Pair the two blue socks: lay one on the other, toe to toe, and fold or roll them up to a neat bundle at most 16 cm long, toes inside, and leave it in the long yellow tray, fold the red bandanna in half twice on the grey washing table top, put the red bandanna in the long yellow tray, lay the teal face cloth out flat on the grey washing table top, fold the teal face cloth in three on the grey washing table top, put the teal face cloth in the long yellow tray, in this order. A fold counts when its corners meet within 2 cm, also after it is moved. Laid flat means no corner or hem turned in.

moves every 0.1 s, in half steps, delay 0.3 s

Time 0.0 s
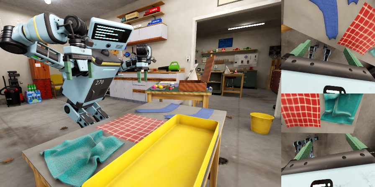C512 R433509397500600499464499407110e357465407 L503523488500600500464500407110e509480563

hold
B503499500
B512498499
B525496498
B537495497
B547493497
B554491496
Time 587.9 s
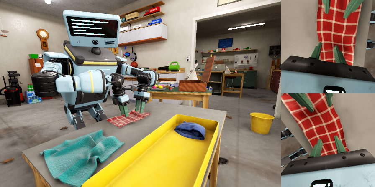C512 R476568436517597516563502422040e399514391 L495569451483597483437502578040e524518534

R502516500 L498516498
R500508500500500500500 L500510500
R500504500
hold
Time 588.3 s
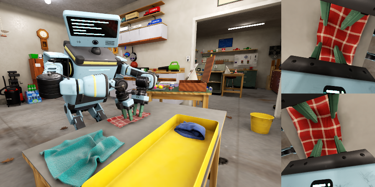C512 R480573436517597519575500433040e401517393 L492575449483596480425500566040e523522534

L500504500
hold
hold
R500504500
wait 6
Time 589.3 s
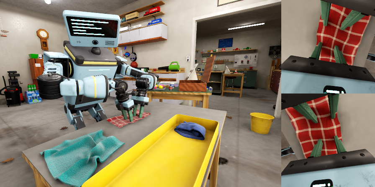C512 R480574436517597519575500433040e401517393 L492576449483596480425500566040e523522534

hold
R498504500 L500504502502500500500
R495504495500498502500 L503504505502500498500
R489506490 L507504509505500497500
R486506486499500504500 L510506514
R484506482497500506500 L516506516505500497500
R481508477495500505500 L519508521506500497500
R479510475495502505500 L521508523507500495500
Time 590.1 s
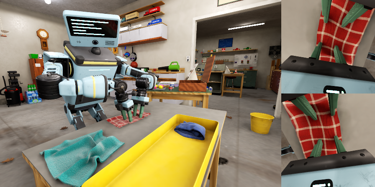C512 R479574435517597519575500434040e401517392 L493576450484597482425500566040e523522534

R476510472495502507500 L523510525507500495500
R476510472495502507500 L525510526507500495500
R476510472495502507500 L525510526507500495500
R476512472495502509500 L524510528507500495500
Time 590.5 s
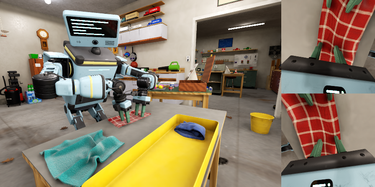C512 R476574431515598516575500434040e398516391 L496576454486598484425500566040e524521536

R476510470495502509500 L524510528509500493500
R474510470493502507500 L525510526509500493500
R476510470495500507500 L525510526507500495500
R478510473495500507500 L525510526507500495500
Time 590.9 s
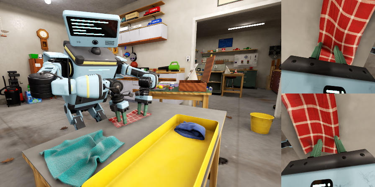C512 R472575426511599513575500434040e395515389 L500576458489599487425500567040e525520539

R479508475495502507500 L521508523507500495500
R481508479495502507500 L519508521507498495500
R484508482 L516508516
R488508486 L512508512504500499500
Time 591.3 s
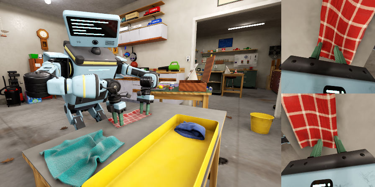C512 R468575421508599509575500434040e392514388 L504576463492599491426500567040e526519542

hold
hold
hold
R496502497 L505504505
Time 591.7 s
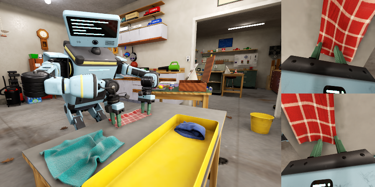C512 R466575419507600507575500434040e390514387 L506576465494600493425500567040e526519544

R496498497499502504497 L505498505502498498497
R498492502 L504492503
R497484508498500502492 L502486498502500498490
R494484517497502504500 L505484495503502496494
R490488525495502503490 L507488491505502497491
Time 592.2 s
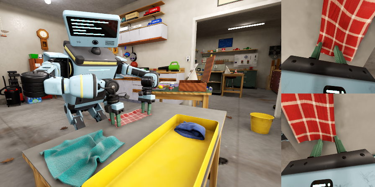C512 R465575418506600507575500434038e390514387 L507576465494600494425500566039e526518544

R487492533495504505500 L509492491505502497500
R487496535495504505491 L511494491507504495490
R487498537495504505500 L512496490507504495500
R489498537495504505495 L510496489505504495495
